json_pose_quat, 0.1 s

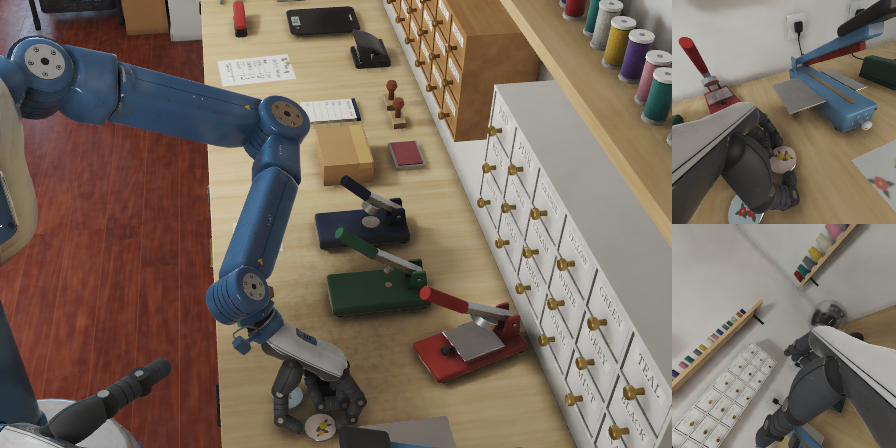R 796 -104 453, 34 94 -7, 94 -34 5, 136, tips 21 -15 175, 30 148 177, 6 149 178, -18 150 173, -40 147 146. L 720 225 6, 29 -32 -90, -74 -67 0, 33, tips 22 -29 160, 22 -104 162, 9 -62 105, -14 -57 94, -30 -56 84. Camera 1249 -449 1186, -45 62 -64, 80 60 1
{"right": {"position": [0.796, -0.104, 0.453], "rotation": [0.375, -0.588, -0.437, -0.568], "gripper": 0.136, "thumb": [0.021, -0.015, 0.175], "index": [0.030, 0.148, 0.177], "middle": [0.006, 0.149, 0.178], "ring": [-0.018, 0.150, 0.173], "little": [-0.040, 0.147, 0.146]}, "left": {"position": [0.720, 0.225, 0.006], "rotation": [0.090, 0.892, -0.395, 0.201], "gripper": 0.033, "thumb": [0.022, -0.029, 0.160], "index": [0.022, -0.104, 0.162], "middle": [0.009, -0.062, 0.105], "ring": [-0.014, -0.057, 0.094], "little": [-0.030, -0.056, 0.084]}}

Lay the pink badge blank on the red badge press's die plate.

{"right": {"rotation": [0.375, -0.588, -0.437, -0.569]}, "left": {"position": [0.720, 0.225, 0.003]}}
